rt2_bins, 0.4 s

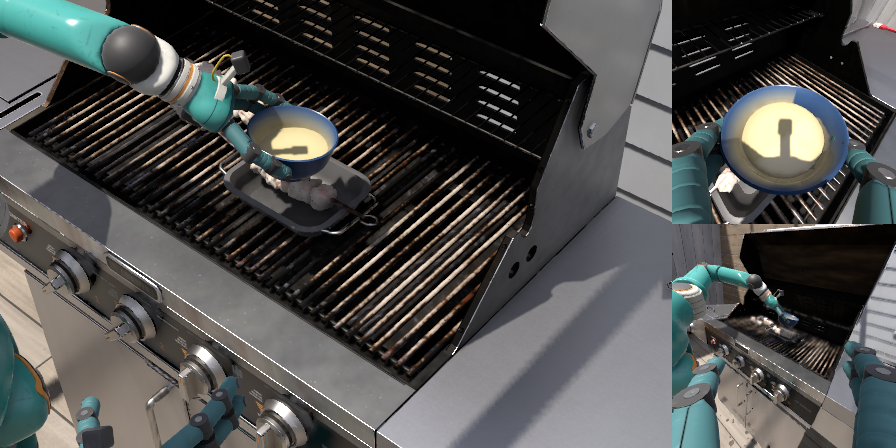R 345 -122 241, 21 97 -15, 96 -17 22, 126, tips 0 -75 146, 12 74 147, -12 74 147. L 466 392 143, 76 -1 -65, -1 -100 0, 104, tips 0 61 146, 12 -64 147, -12 -57 147. Camera 500 -792 1078, 2 73 -68, 100 -6 -4

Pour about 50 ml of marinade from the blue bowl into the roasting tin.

0 128 128 128 128 128 128 0 128 128 128 128 128 128 128 128 128 82 154 120 127 142 122 74 128 128 128 128 128 128 128 128 128
